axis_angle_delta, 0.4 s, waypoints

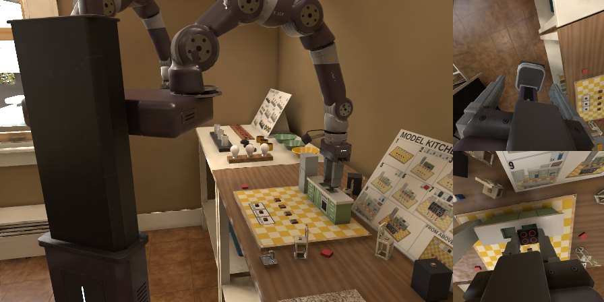R 300 -526 124, 0 1 -100, -86 -51 -1, 39. L 452 98 256, 0 0 -100, 0 -100 0, 94. Base. Camera -684 -540 493, 90 33 -28, 34 -94 -2

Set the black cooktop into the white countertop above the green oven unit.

right position: -0.1 -0.4 -0.8; rotation: -0.36 0.04 -0.93 1.0; gripper: 2.8
left position: 0.0 0.0 0.0; rotation: -0.60 -0.79 0.09 0.1
base: 0.0 0.0 0.0
